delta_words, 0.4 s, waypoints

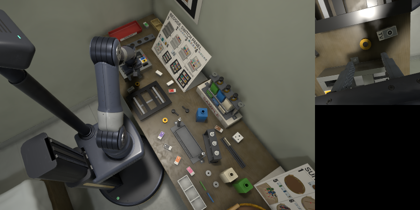R -173 1031 672, 0 100 0, -80 0 -60, 57. Base. Camera 1122, -2 91 41, 100 3 0

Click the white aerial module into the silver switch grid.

R left 26 down 22 near 64 ccw 2
